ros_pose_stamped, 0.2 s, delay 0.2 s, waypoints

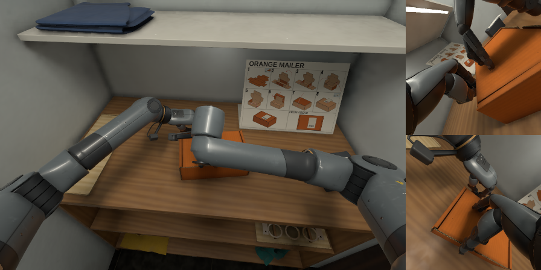R 530 9 104, -11 0 -99, 99 6 -11, 96, tips 17 -9 123, 29 103 125, 6 107 123, -18 102 121. L 655 34 78, 25 -31 -92, -13 93 -35, 0, tips 15 -42 121, 24 -52 125, 6 -52 125, -13 -42 58. Base. Head 0 46. Camera 129 0 596, 70 0 -72, 0 -100 0
right_pose: {position: {x: 0.5301, y: 0.0088, z: 0.1036}, orientation: {x: -0.684, y: -0.727, z: 0.041, w: 0.040}}
right_gripper: {position: 0.0960}
right_thumb: {thumb_x: 0.0170, thumb_y: -0.0094, thumb_z: 0.1230}
right_index: {index_x: 0.0287, index_y: 0.1026, index_z: 0.1247}
right_middle: {middle_x: 0.0056, middle_y: 0.1069, middle_z: 0.1229}
right_ring: {ring_x: -0.0176, ring_y: 0.1024, ring_z: 0.1212}
left_pose: {position: {x: 0.6551, y: 0.0336, z: 0.0781}, orientation: {x: -0.087, y: 0.975, z: -0.168, w: 0.114}}
left_gripper: {position: 0.0000}
left_thumb: {thumb_x: 0.0150, thumb_y: -0.0417, thumb_z: 0.1208}
left_index: {index_x: 0.0239, index_y: -0.0519, index_z: 0.1249}
left_middle: {middle_x: 0.0056, middle_y: -0.0525, middle_z: 0.1251}
left_ring: {ring_x: -0.0134, ring_y: -0.0419, ring_z: 0.0576}
base: {forward: 0.0000, left: 0.0000, turn_left: 0.000}
head: {pan: -0.001, tilt: 0.799}

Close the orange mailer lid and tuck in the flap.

right_pose: {position: {x: 0.5269, y: 0.0087, z: 0.0936}, orientation: {x: -0.682, y: -0.727, z: 0.055, w: 0.056}}
right_gripper: {position: 0.0955}
right_thumb: {thumb_x: 0.0170, thumb_y: -0.0124, thumb_z: 0.1220}
right_index: {index_x: 0.0287, index_y: 0.1056, index_z: 0.1237}
right_middle: {middle_x: 0.0056, middle_y: 0.1059, middle_z: 0.1249}
right_ring: {ring_x: -0.0134, ring_y: 0.0401, ring_z: 0.0684}
left_pose: {position: {x: 0.6562, y: 0.0338, z: 0.0771}, orientation: {x: -0.085, y: 0.976, z: -0.168, w: 0.110}}
left_gripper: {position: 0.0001}
left_thumb: {thumb_x: 0.0151, thumb_y: -0.0410, thumb_z: 0.1209}
left_index: {index_x: 0.0238, index_y: -0.0515, index_z: 0.1248}
left_middle: {middle_x: 0.0056, middle_y: -0.0524, middle_z: 0.1251}
left_ring: {ring_x: -0.0136, ring_y: -0.0417, ring_z: 0.0601}
